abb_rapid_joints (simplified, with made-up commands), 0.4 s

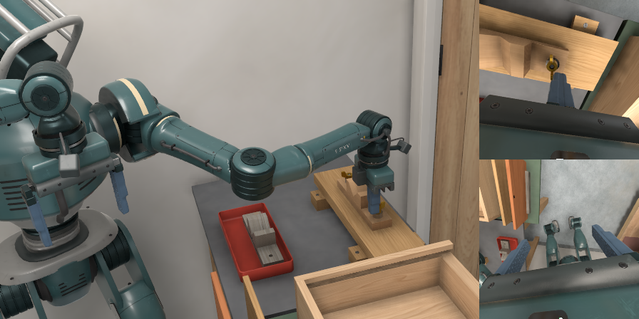R joints 131 15 -100 83 -52 97 -113, 416 -26 427, 0 0 -100, 0 -100 0, 110. L joints 77 14 88 75 103 91 -20, 365 626 124, 0 1 -100, 93 -37 0, 0. Torso joints 378. Base. Camera 1158 -198 882, -75 46 -47, 56 82 -11
T_ROB_R: MoveAbsJ [130.5,15.3,-99.7,83.0,-51.6,96.7,-113.4], v10, fine, tool0;
T_ROB_R: g_MoveTo 110.0;
T_ROB_L: MoveAbsJ [77.4,14.3,88.3,74.7,103.1,91.1,-20.2], v10, fine, tool0;
T_ROB_L: g_MoveTo 0.0;
Set_torso [377.5];
Set_base [0.0,0.0,0.0];

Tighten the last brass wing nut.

T_ROB_R: MoveAbsJ [130.5,15.4,-99.7,83.0,-51.6,96.7,-113.4], v10, fine, tool0;
T_ROB_L: MoveAbsJ [77.4,14.2,88.3,75.5,102.9,91.4,-20.8], v20, fine, tool0;
Set_base [0.0,-0.1,0.0];
